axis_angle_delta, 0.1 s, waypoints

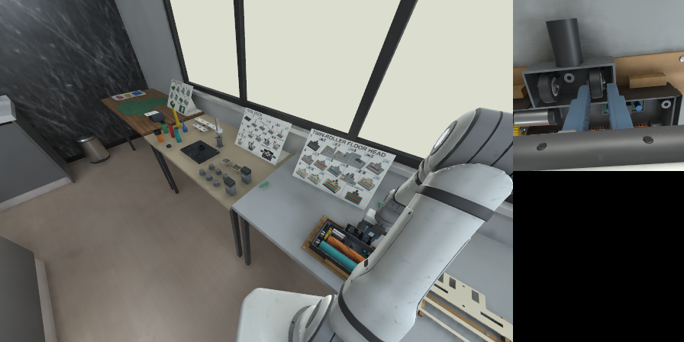R 411 -259 69, 1 0 -100, -58 -81 0, 18. Base. Camera 8 160 735, 74 9 -66, 12 -99 0

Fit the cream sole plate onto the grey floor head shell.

position: -1.7 -1.5 2.2; rotation: 0.00 0.00 -1.00 6.5
base: 0.1 0.0 0.0
